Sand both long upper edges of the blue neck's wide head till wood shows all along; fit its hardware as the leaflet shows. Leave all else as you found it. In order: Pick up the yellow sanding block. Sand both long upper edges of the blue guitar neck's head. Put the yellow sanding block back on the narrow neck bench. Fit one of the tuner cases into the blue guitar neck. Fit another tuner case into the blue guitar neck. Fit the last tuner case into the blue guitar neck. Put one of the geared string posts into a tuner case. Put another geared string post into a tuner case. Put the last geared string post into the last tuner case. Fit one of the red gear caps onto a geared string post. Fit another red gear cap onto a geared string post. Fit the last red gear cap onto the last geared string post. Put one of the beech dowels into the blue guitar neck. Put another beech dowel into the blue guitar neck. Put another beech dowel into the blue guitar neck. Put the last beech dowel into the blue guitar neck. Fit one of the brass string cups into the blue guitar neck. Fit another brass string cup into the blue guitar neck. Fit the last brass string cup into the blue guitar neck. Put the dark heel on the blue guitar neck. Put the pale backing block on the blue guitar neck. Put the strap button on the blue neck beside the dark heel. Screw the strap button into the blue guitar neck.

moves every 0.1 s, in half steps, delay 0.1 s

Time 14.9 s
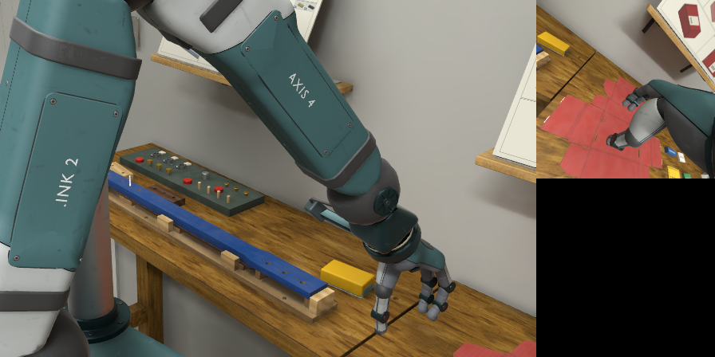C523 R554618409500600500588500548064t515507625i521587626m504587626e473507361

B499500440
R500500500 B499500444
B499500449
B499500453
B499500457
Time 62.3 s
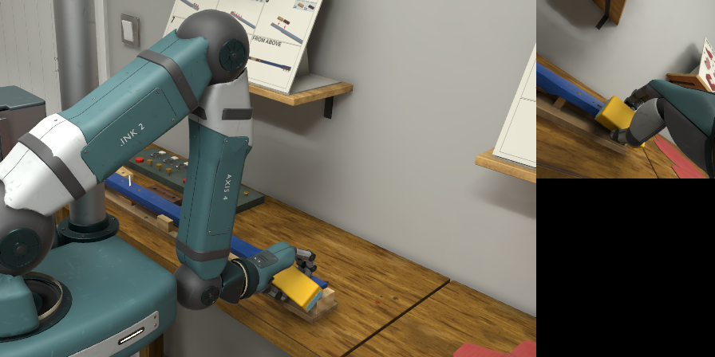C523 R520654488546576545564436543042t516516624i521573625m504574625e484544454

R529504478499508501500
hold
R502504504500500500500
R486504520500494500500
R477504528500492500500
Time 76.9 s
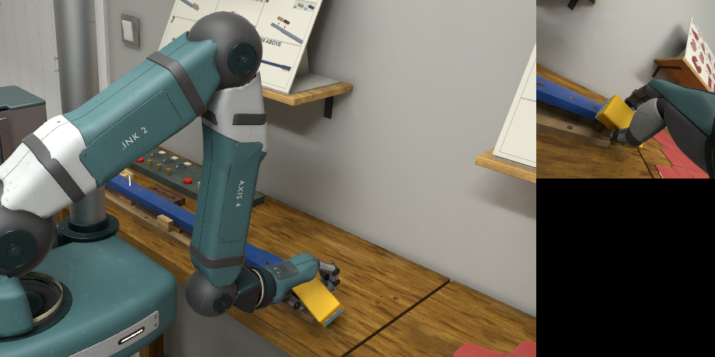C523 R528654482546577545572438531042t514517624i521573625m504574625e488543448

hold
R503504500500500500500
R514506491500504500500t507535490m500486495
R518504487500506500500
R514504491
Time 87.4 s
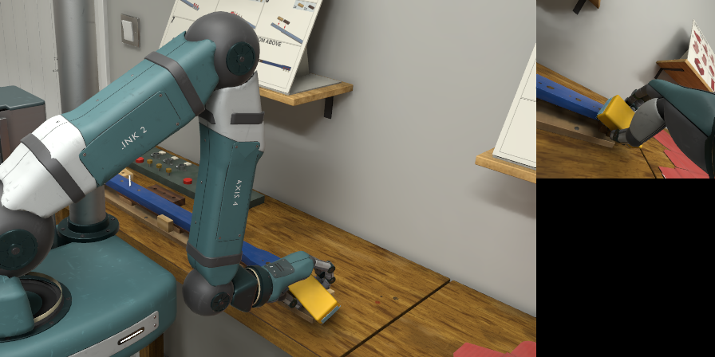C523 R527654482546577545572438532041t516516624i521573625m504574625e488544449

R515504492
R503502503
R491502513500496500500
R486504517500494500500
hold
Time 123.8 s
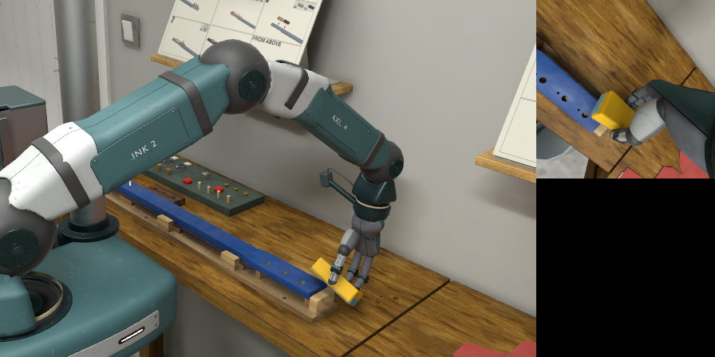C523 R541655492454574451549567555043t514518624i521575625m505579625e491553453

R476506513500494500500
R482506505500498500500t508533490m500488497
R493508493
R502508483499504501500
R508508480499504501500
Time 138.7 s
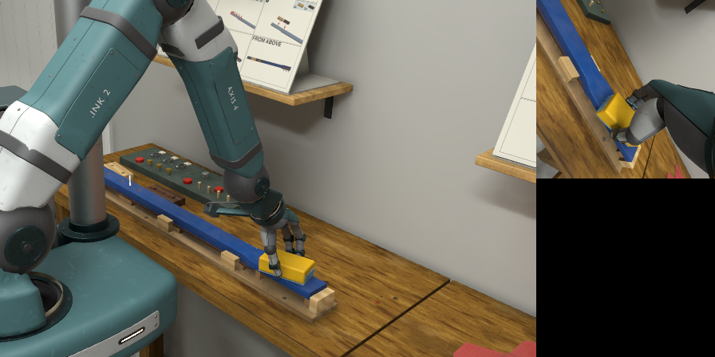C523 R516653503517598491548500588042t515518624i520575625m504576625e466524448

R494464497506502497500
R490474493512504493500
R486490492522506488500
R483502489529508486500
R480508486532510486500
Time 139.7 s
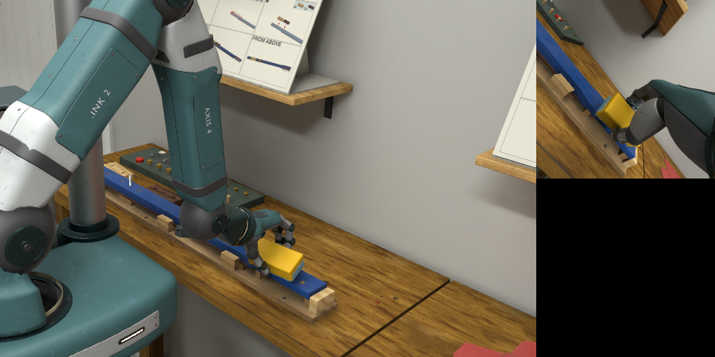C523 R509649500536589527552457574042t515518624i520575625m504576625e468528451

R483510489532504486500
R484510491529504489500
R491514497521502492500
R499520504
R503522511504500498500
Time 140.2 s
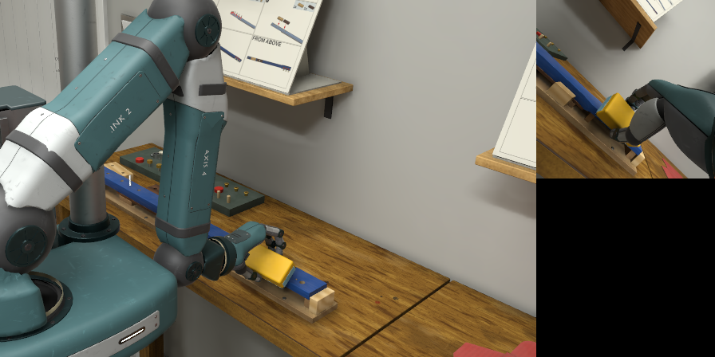C523 R507652499545577545549437560042t515518624i520575625m504576625e476541460

R503518514501498499500t502534489
hold
hold
hold
R493502510501498501500
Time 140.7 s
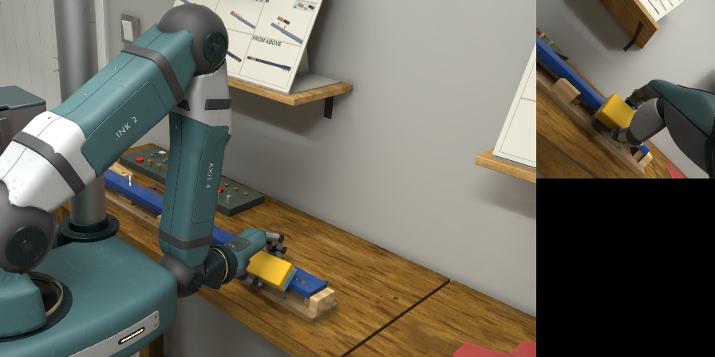C523 R507654500545577546548436560042t514518624i520575625m504576624e477543461

R484502520501494501500
R474502528500492500500
R470500529500490500500
R481502520
R503502500501500501500
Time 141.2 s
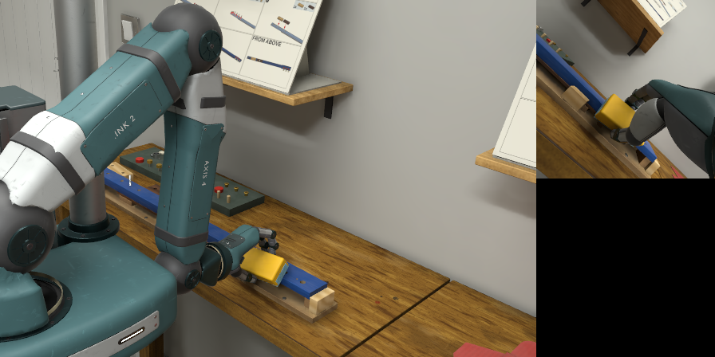C523 R502654505543577548545436562042t514518624i520575625m504576624e474543464

R521502484501506501500
R528502476500508500500
hold
R496504507501498501500
R478504523501492501500
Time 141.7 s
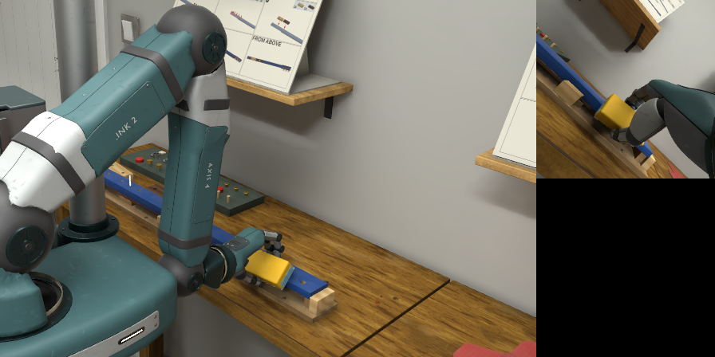C523 R506654502544576547547436560042t513518624i520575625m504576624e476544462

R471504531500490500500
R482502522
R503502503500500503500
R519502485500506503500t505535489m500489498
R528504476500508500500
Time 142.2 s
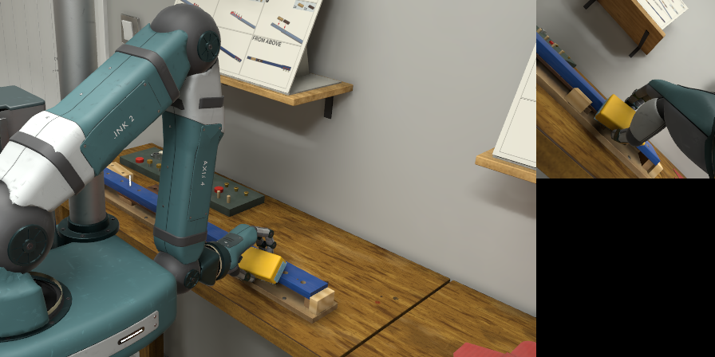C523 R503654504543577548546436562042t514518624i520575625m504576624e475544463

hold
R496504507501498501500
R480504525501494501500
R473504532500490500500
hold
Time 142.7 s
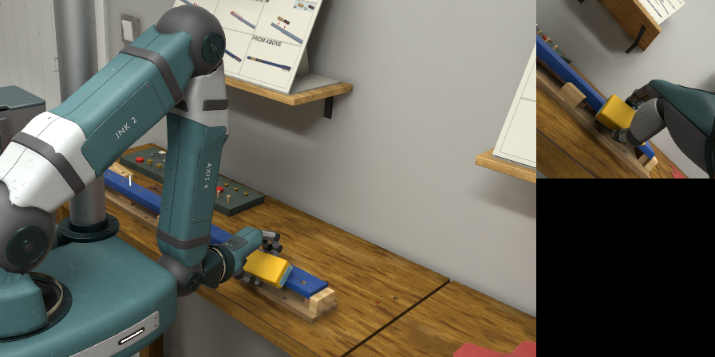C523 R503654504543576548545436562041t512518624i520575625m503576625e474544464

R503502503499500501500
R521502487500506503500
R529504478501508501500
hold
R496504507500498500500
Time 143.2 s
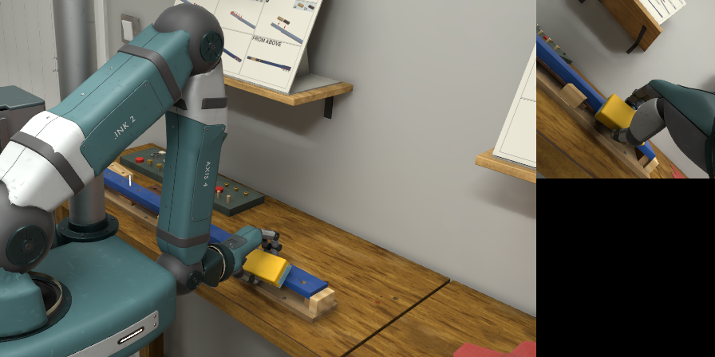C523 R506654502545576547547436560042t514518624i520575625m503576625e476544462

R481504523500492500500
R473504532500490500500
Rt507534489m501489498
R503504503500500503500
R519504485500506503500
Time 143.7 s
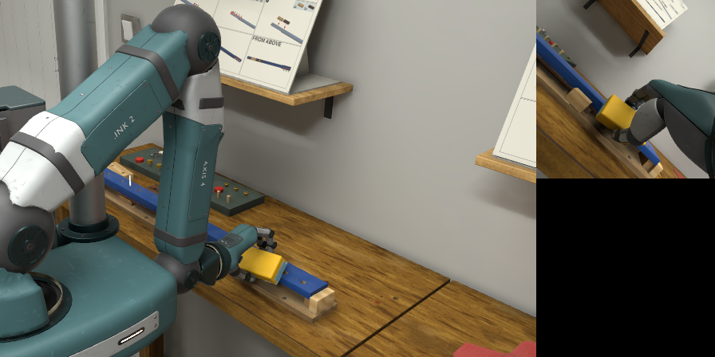C523 R503654505543576548545436562042t512518624i520575625m503576625e474544464

R528504476500508500500
R519504485500506500500
R499504507501498501500
R481504523501494501500
R474504531500490500500
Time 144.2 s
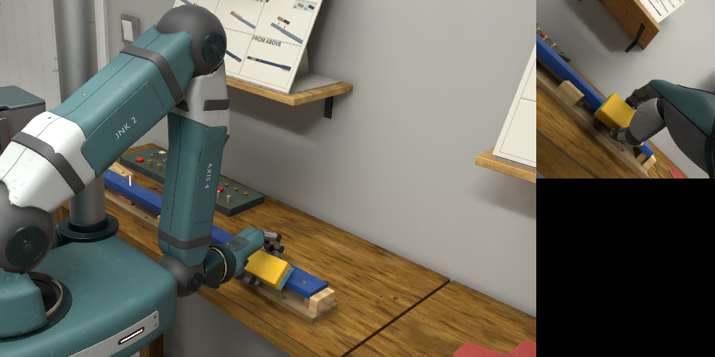C523 R505654503544576547547436561041t515518624i520575625m504576625e475544463

hold
R503502503500500500500
R519504485501506501500
R528504476500508503500
R519504485t501534489i501478494
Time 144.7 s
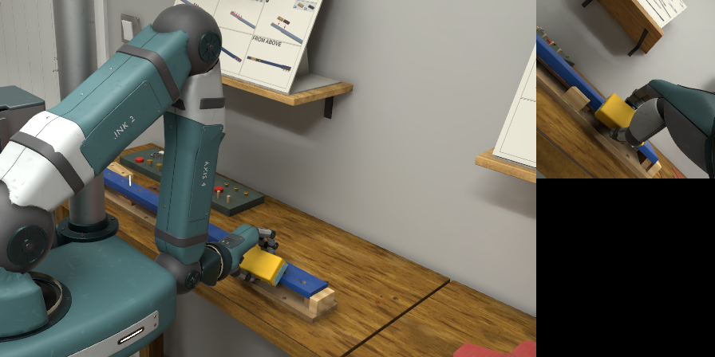C523 R505654502544577547547436560041t517518624i520575625m504575625e476544463

R499504507500498500500
R481504523500492500500
R473504532500490500500
R482502522
R503502503500500500500
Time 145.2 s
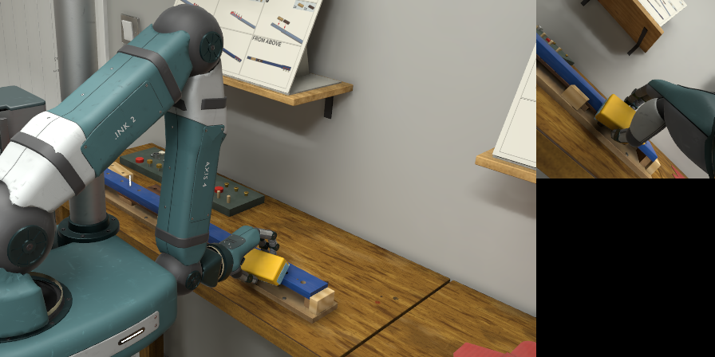C523 R503654505543577548545436562042t512518623i522575625m504576625e474544464

R521504487501506501500
R528504476501508501500
R519504485
R499504507500498500500
R481504523500492500500t505534490i498479495
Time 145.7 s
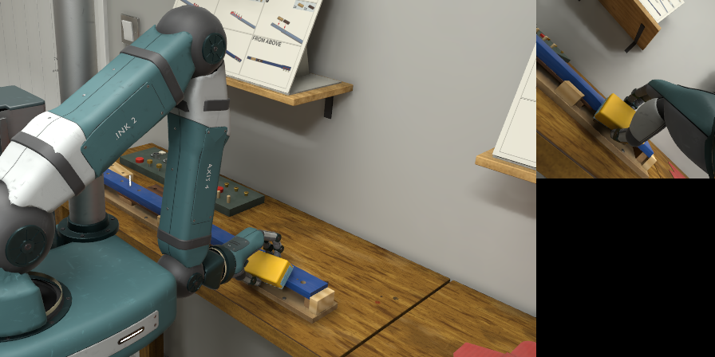C523 R506654502544576547547436560042t514518624i522575625m504576625e476544462

R473504532500490500500
hold
R503504503499500501500
R522504485500506503500
R530504476501510501500
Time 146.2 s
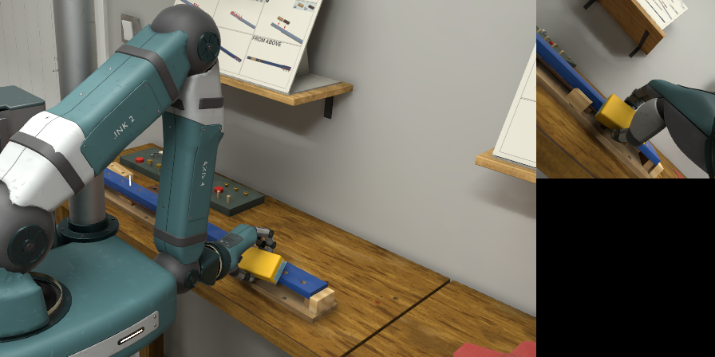C523 R504654504543577547546436562042t516519624i521575625m504576625e475544463

R519504485500506500500
R497504506500498500500
R481504523500494500500
R474504531500490500500
hold
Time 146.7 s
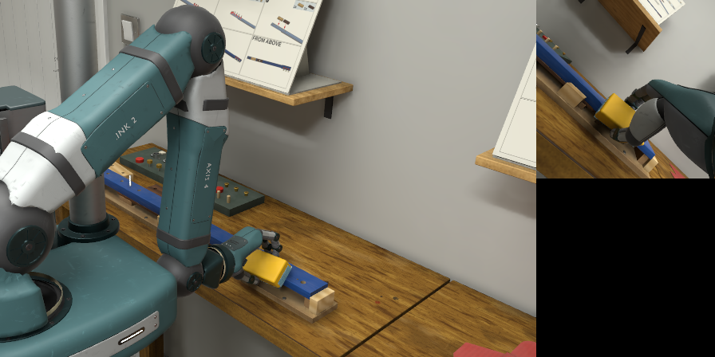C523 R503654504543576548545436562042t514519624i521575625m504576625e474544464

R503504503499500501500
R519504485500506503500
R528504476501510501500
hold
R499504507500498500500
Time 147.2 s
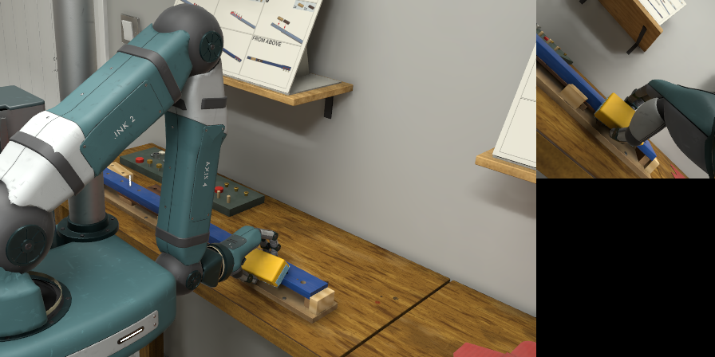C523 R506654502544576547548436560042t516518624i521575625m504576625e476544462

R482504525500492500500
R474504531500490500500
hold
R504504501499500501500
R521504487499506501500
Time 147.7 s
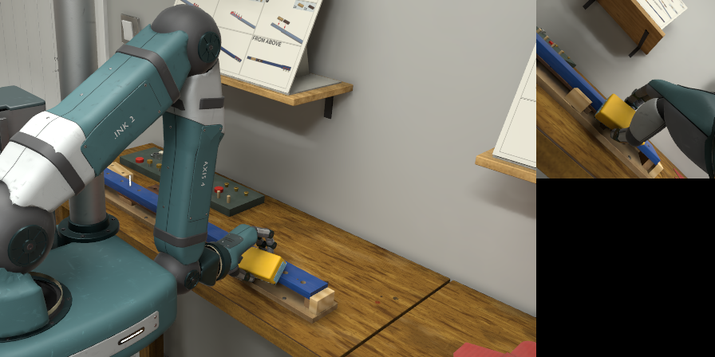C523 R503654505543577548545436562042t515519624i521575625m504576625e474544464

R529504478500508500500
hold
R500504506501498501500
R481504523500494503500
R473504532500490500500
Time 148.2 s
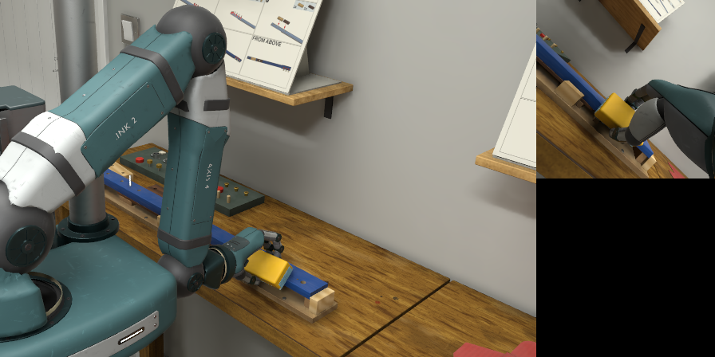C523 R505654503544576547547436561042t515518624i521575625m504576625e475544463

R482504522500494500500
R504504501500500500500
R521504484500506500500
R528504476500508500500
R525504479500508503500
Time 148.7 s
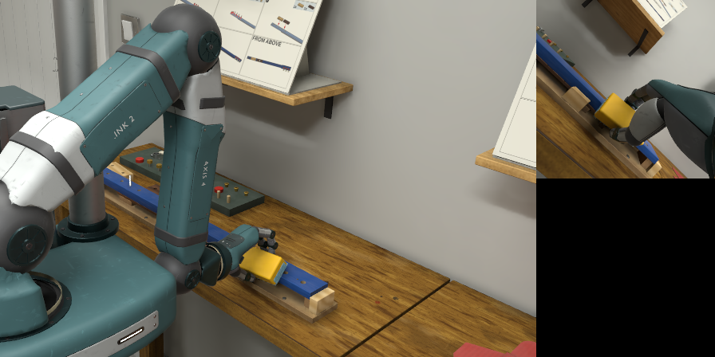C523 R505654503544576547547436561042t516518624i521575625m504576625e476544463

R515504490
hold
hold
R503504503500500500500
R495504511500496500500
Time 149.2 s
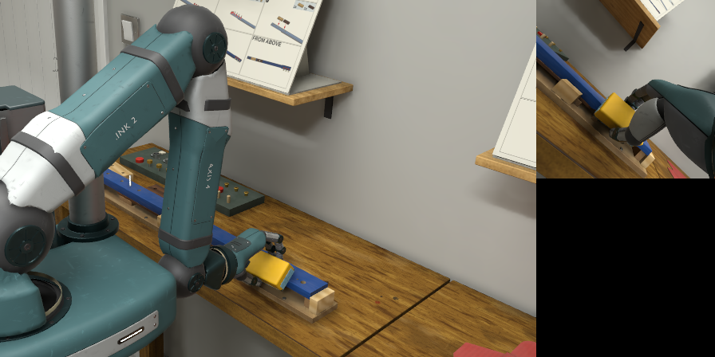C523 R507654501545577546548436560042t516518624i521575625m504576625e477544462

R484504523500494500500t501534489i499477494
R474504531500490500500
R474504531500492500500
R492504512500498500500
R512504493500504500500
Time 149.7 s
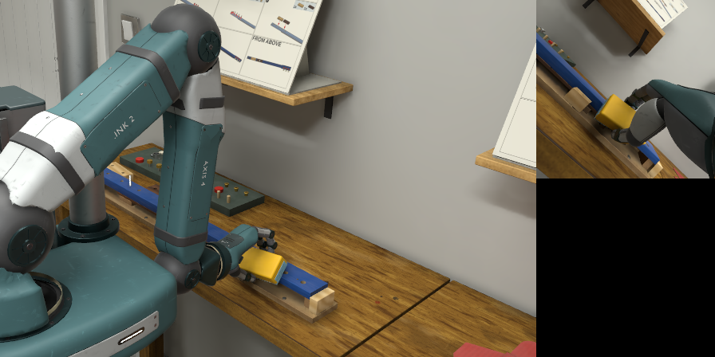C523 R503654505543577548545436562042t513519624i521575625m504576625e474544464

R525504482500508500500
R526504478501508501500
R511504494500502503500
R491504516499496501500
R477504528500492500500
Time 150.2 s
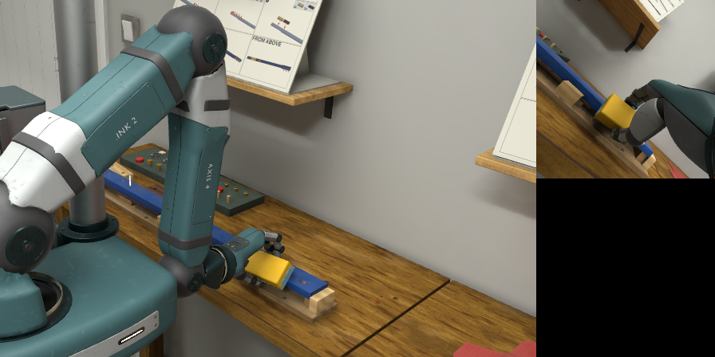C523 R505654503543577547547436561042t512519624i521575625m504576625e476544462

R475504529500492500500t506534490i500478494
R492504512500498500500
R512502493500504500500
R525504479500508500500
R526504478500508500500
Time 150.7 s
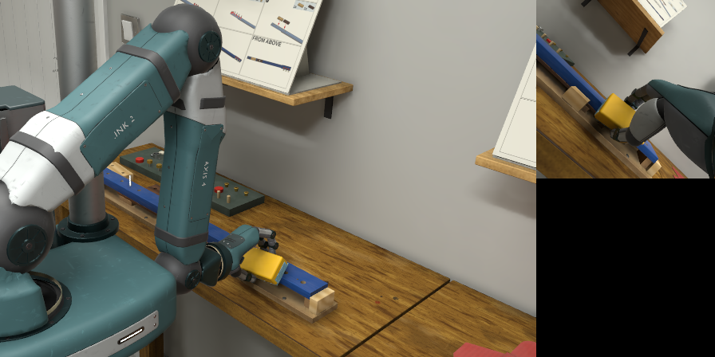C523 R506654502544576547547436561042t515518624i522575625m504576625e475544463

R508504497500502500500
R489504517500496500500
R475504529499492501500
R475504529499492501500
R492504512501498501500t507535489
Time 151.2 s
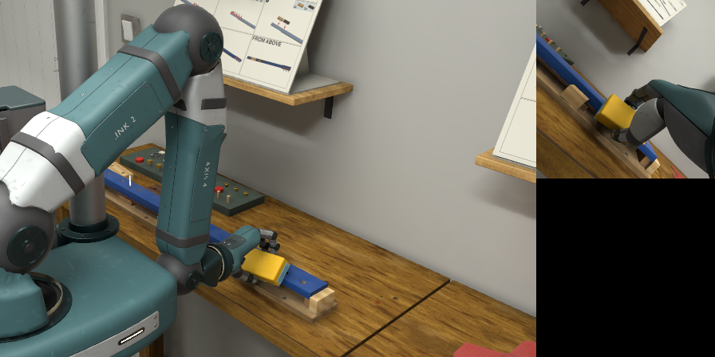C523 R503654505543577548545436562042t513518624i521575625m504576625e474544464

R512504493501504501500
R525504479500508500500
R526504478500508500500
R510504495500502500500
R491504516500496500500
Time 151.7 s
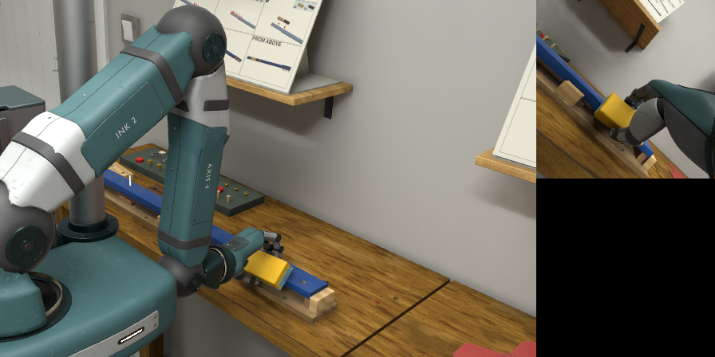C523 R506654502545576547547436560042t517518624i522575625m504575625e476544462

R477504528500492500500
R475504529499492501500
R493504513499498501500
R512504493500504500500
R526504481501508501500
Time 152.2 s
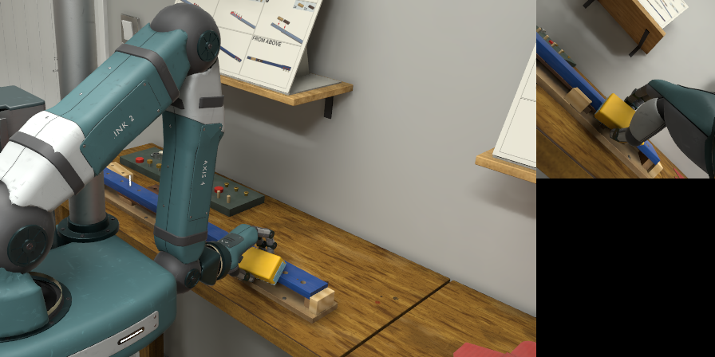C523 R504654504544577547546436561042t517518624i522575625m504576625e474544463

R526504478501508501500
R510504495500502500500
R489504514500496500500
R477504528500492500500
R475504529500492500500
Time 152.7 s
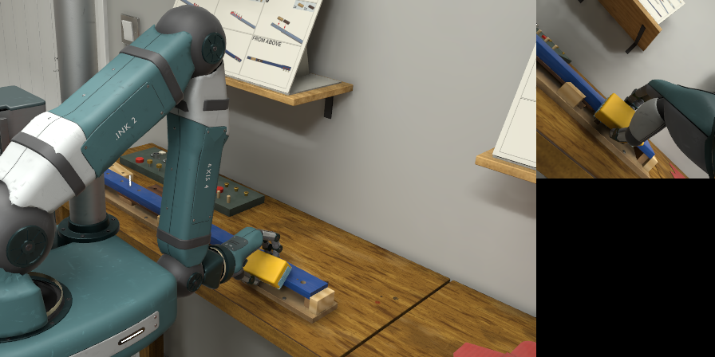C523 R504654504543576548545436562042t515518624i521575625m504576625e475544463

R493504513499498501500
R512504493499504501500
R526504481500508500500
R528504479500508500500t502535489
R510504495500502500500
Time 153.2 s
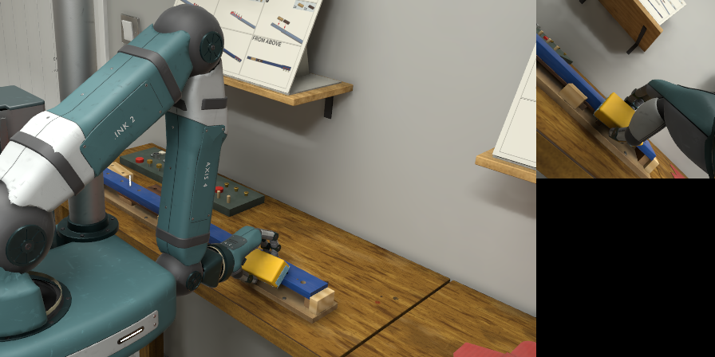C523 R506654502545577546548436560042t518518624i522575625m504575625e476544462

R489504514500496500500
R477504528500492500500
R475504529500492500500
R493504513500498500500
R512504493501504501500
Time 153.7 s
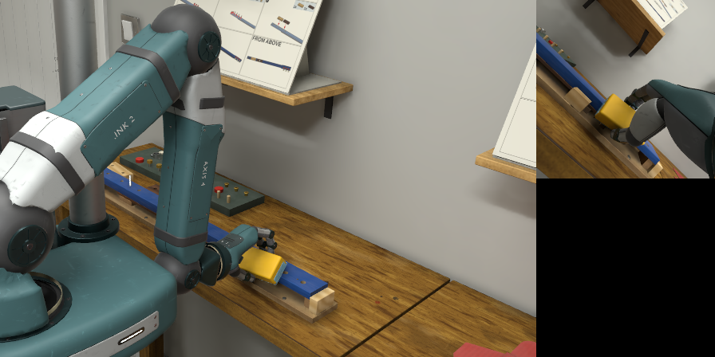C523 R503654505543576548545436562042t515518624i522575625m504576625e474544464

R526504481500508503500
R526504478499508501500
R511504494500502500500
R491504516500496500500
R477504528500492500500
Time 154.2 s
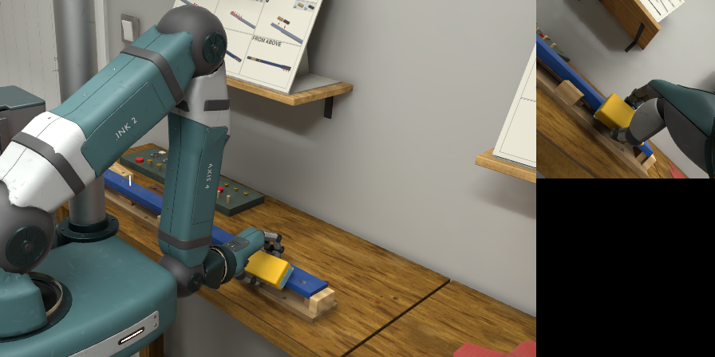C523 R506654502544577547547436561042t514518624i521575625m504576625e476544463

R475504529500492500500
R493504513500498500500
R512504493500504500500
R526504481500508500500
R526504478500508503500
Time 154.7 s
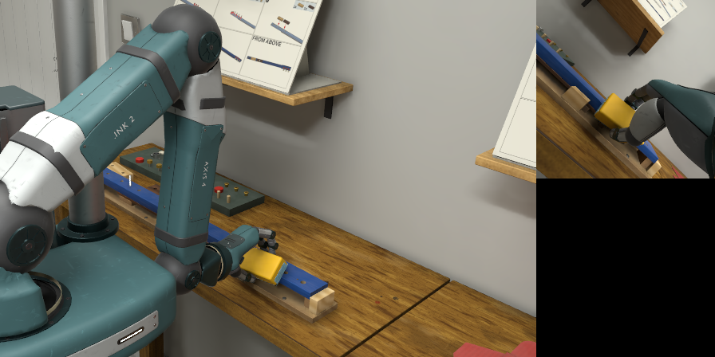C523 R505654503544576547546436561042t516518624i522575625m504576625e475544463

R510504495500502503500
R491504516500496500500
R477504528500492500500
R475504529500492500500
R492504512500498500500
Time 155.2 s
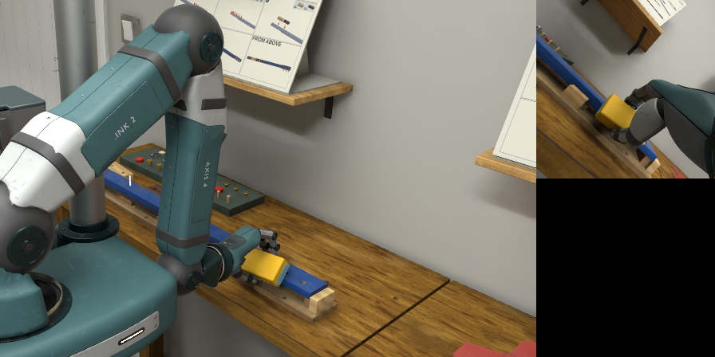C523 R503654505542577548545436562042t514518624i521575625m504576625e474544464

R512504493500504500500
R526504481500508500500
R528504479500508500500
R510504495500502500500
R489504514499496501500
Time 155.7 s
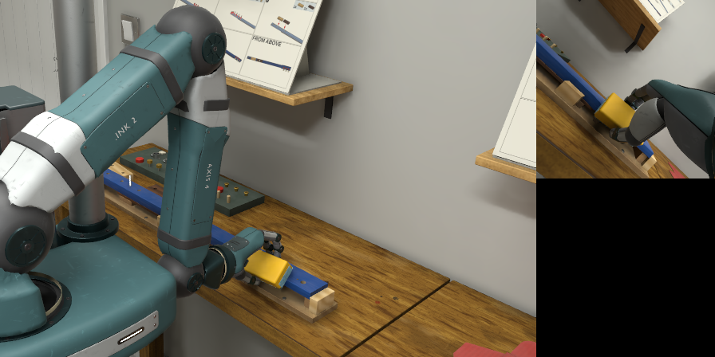C523 R506654502544576547547436560042t515518624i522575625m504576625e476544462

R477504528499492501500
R475504529500492500500
R492504512500498500500
R514504491501504501500
R526504481501508501500
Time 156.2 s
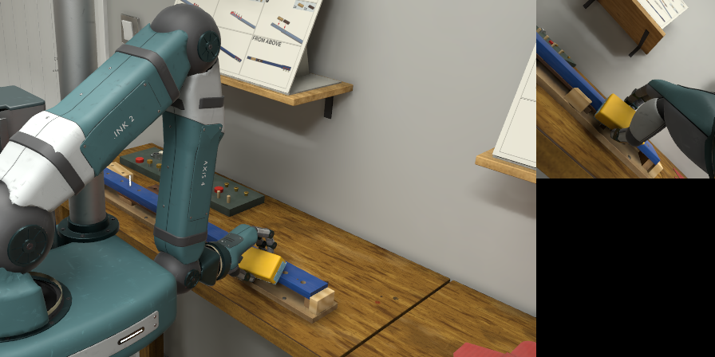C523 R504654504543577548546436562042t515518624i522575625m504576625e475544463

R528504479500508500500
R510504495500502500500
R491504516500496500500
R477504528499492501500
R475504529499492501500
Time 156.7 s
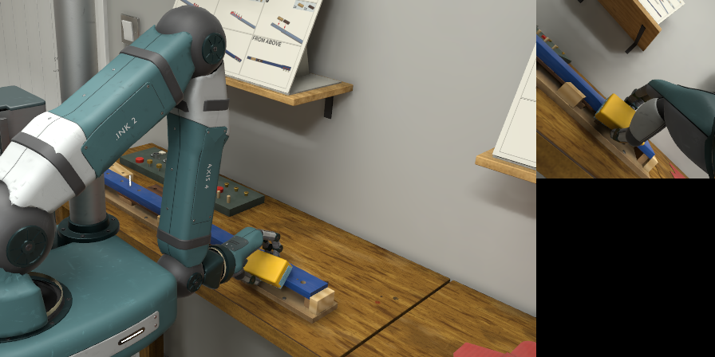C523 R504654504543577548546436562042t514518624i521575625m504576625e475544463

R492504512500498500500
R512504493500504500500
R526504481500508500500
R530504476500508500500
R521504484500506500500
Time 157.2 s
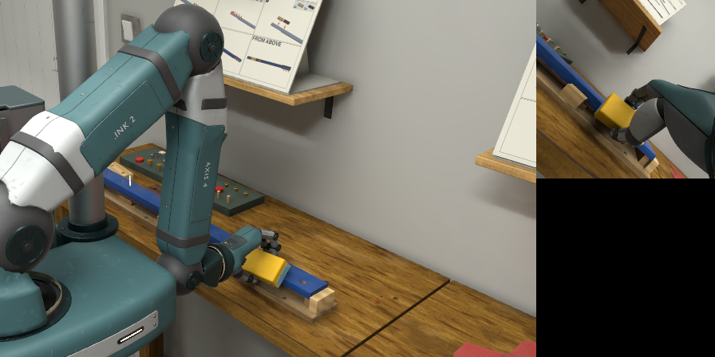C523 R507654501545576546548436560042t516518624i522575625m504576625e476544462

hold
hold
hold
R499504507501498501500
R486504517501496501500
R478504526499492501500
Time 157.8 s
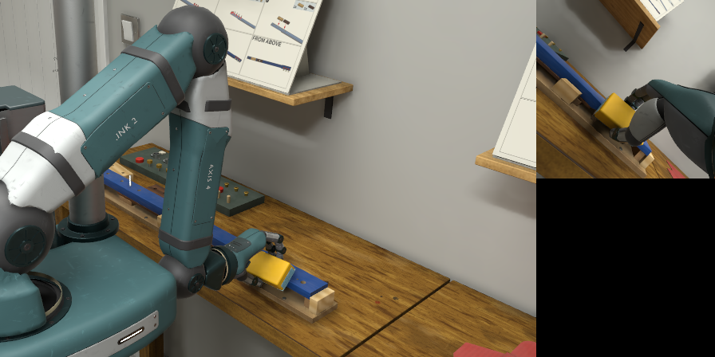C523 R507654501545576547548436560042t515518624i521575625m504576625e476544462

R473504532499490501500
R482504522500494500500
R503504503500500500500
R519504485500506500500
R529504478500508500500
